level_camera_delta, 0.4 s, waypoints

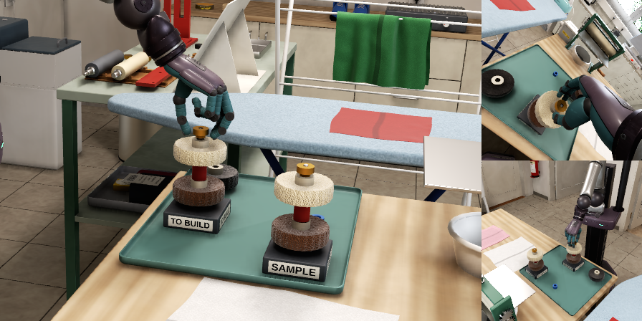R -48 408 1328, -1 100 0, 100 1 -3, 34, tips 15 22 124, 24 71 126, 6 70 126, -10 40 66, -22 39 59. Camera 587, 2 33 94, 100 -5 0

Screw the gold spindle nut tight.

R500499499501441499501t500500500i500500499m500500500r500500499l500500501
